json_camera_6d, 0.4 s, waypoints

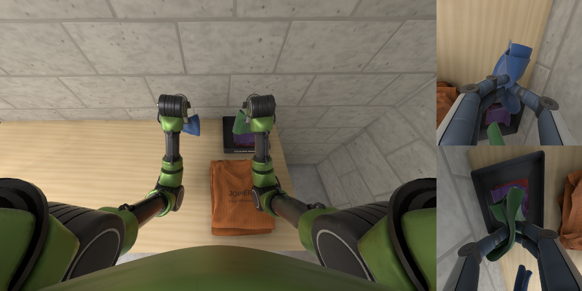R 149 -134 724, 0 29 96, -5 96 -28, 0, tips 0 -8 143, 12 9 145, -12 9 145. L -160 -134 725, 0 29 96, -7 -95 29, 0, tips 0 6 143, 12 -9 145, -12 -9 145. Base. Head 0 58. Camera 771, 0 -53 -85
{"right": {"position": [0.149, -0.134, 0.724], "rotation": [0.999, 0.047, -0.015, -0.049, 0.957, -0.285], "gripper": 0.000, "thumb": [0.000, -0.008, 0.143], "index": [0.012, 0.009, 0.145], "middle": [-0.012, 0.009, 0.145]}, "left": {"position": [-0.160, -0.134, 0.725], "rotation": [-0.998, 0.066, -0.020, -0.069, -0.954, 0.291], "gripper": 0.000, "thumb": [0.000, 0.006, 0.143], "index": [0.012, -0.009, 0.145], "middle": [-0.012, -0.009, 0.145]}, "base": [0.000, 0.000, 0.000], "head": [0.000, 1.011]}

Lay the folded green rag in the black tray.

{"right": {"position": [0.148, -0.134, 0.724], "rotation": [0.999, 0.046, -0.017, -0.049, 0.957, -0.284], "gripper": 0.000, "thumb": [0.000, 0.006, 0.136], "index": [0.012, -0.003, 0.140], "middle": [-0.012, -0.002, 0.141]}, "left": {"position": [-0.161, -0.134, 0.724], "rotation": [-0.998, 0.067, -0.018, -0.069, -0.954, 0.291], "gripper": 0.000, "thumb": [0.000, -0.007, 0.137], "index": [0.012, 0.002, 0.140], "middle": [-0.012, 0.003, 0.140]}, "base": [0.001, -0.009, -0.002], "head": [0.000, 1.012]}
